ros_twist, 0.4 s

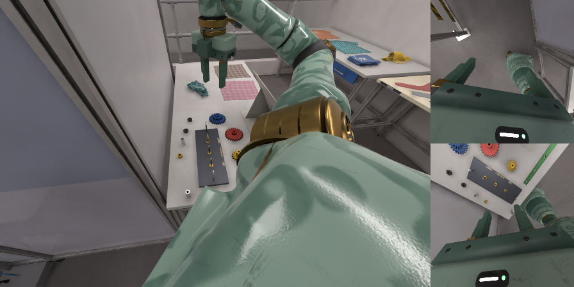R 290 -475 1254, -1 -1 -100, -99 17 1, 50. L 410 388 1197, 0 -1 -100, 0 -100 1, 110. Base. Head -62 48. Camera 71 -70 1481, 31 -59 -74, -88 -47 0

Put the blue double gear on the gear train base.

right_twist: {linear: {x: 0.000, y: 0.000, z: 0.000}, angular: {x: 0.00, y: 0.00, z: 0.00}}
right_gripper: {position: 0.050}
left_twist: {linear: {x: 0.000, y: 0.000, z: 0.000}, angular: {x: 0.00, y: 0.00, z: 0.00}}
left_gripper: {position: 0.110}
cmd_vel: {linear: {x: 0.084, y: -0.075}, angular: {z: 0.011}}
head: {pan: 0.00, tilt: 0.00}
